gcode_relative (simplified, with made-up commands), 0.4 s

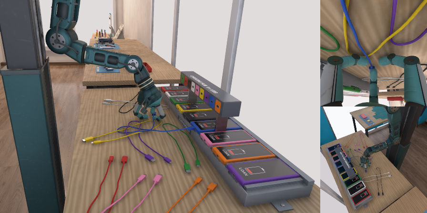R 317 -30 4, 17 33 -93, -54 82 19, 27, tips 0 -22 136, 19 11 136, -19 11 136. Base. Camera 61 -925 412, 29 89 -36, 95 -30 4

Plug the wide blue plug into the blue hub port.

G91 G1 X4.0 Y7.6 Z22.7 A1.5 B0.8 C0.0 S30.5
M100 (index) -1.0 -0.8 0.1
